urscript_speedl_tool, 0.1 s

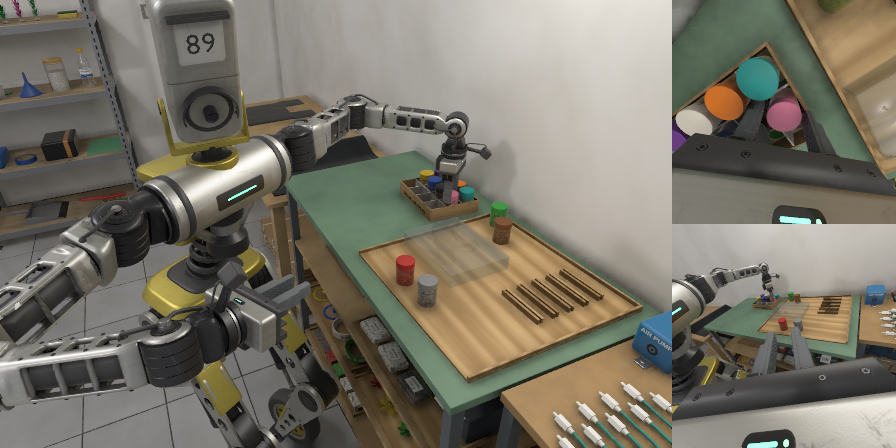R -82 437 553, 61 17 77, 79 0 -62, 21. L 302 644 1217, 0 100 -1, -46 -1 -89, 53. Base. Camera 705, -2 51 86, 100 5 0

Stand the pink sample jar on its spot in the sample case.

speedl(in_tool([0.000, 0.000, 0.000, 0.00, 0.00, 0.00]), a=5) # right
rq_move(207) # right
speedl(in_tool([0.000, 0.000, 0.000, 0.00, 0.00, 0.00]), a=5) # left
rq_move(122) # left
set_base([0.000, 0.000, 0.00])
